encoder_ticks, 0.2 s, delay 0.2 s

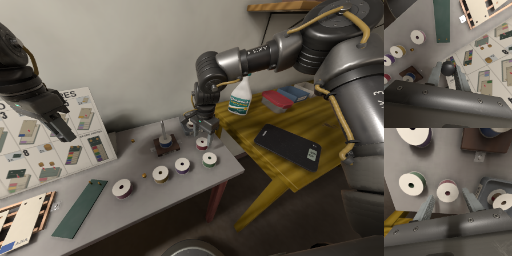R joints 121 13 -117 104 -63 25 -125, 506 -110 52, 0 0 -100, 83 56 1, 67. L joints 150 37 -127 117 -74 42 132, 431 299 201, 0 0 -100, 47 88 0, 30. Torso joints 562. Base. Camera 134 -12 446, 74 -11 -66, -14 -99 0
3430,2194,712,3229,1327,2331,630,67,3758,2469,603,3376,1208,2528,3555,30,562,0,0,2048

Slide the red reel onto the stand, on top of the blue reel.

3411,2194,706,3231,1334,2311,633,67,3758,2469,603,3376,1208,2528,3555,23,562,0,0,2048
